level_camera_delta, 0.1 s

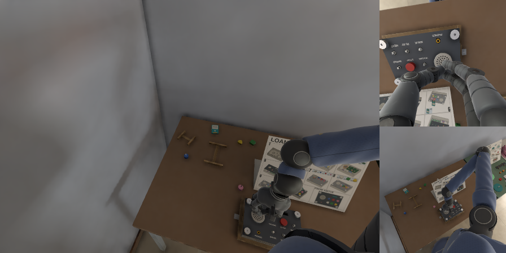R 300 800 255, -1 100 0, -89 0 45, 0, tips 0 -6 174, 15 8 177, -15 9 177. Base. Camera 923, 0 74 67, 100 0 0

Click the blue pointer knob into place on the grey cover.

R496494504500500500509t500488502i500511501m500509501 B500500500
